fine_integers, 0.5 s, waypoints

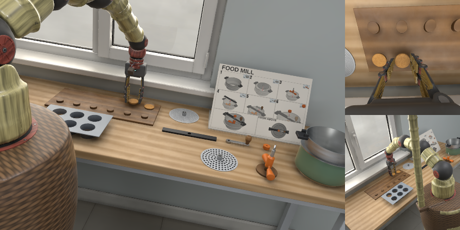R 782 232 46, 0 0 -100, -47 89 0, 48. Base. Camera -222 -603 668, 76 46 -47, 57 -81 13
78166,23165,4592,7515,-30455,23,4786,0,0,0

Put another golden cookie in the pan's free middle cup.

69079,23720,7963,7514,-30449,15,4585,6,2,0
